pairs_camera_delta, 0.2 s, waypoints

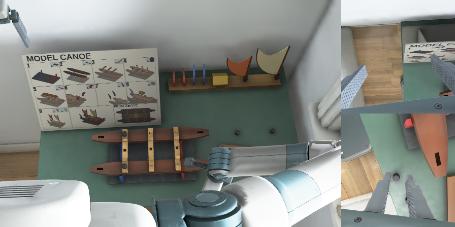R 134 237 1336, 0 42 91, 38 -84 39, 30. L -481 -196 1189, 0 42 91, 99 -13 6, 128. Base. Camera 1362, 0 -41 -91

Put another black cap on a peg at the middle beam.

R: position x=+9 y=+11 z=+9 rotation rx=-0.1 ry=+1.6 rz=+3.7 | L: position x=+0 y=+0 z=+0 rotation rx=+0.0 ry=+0.1 rz=+0.0 | base forward=+0 left=+0 turn_left=+0.0
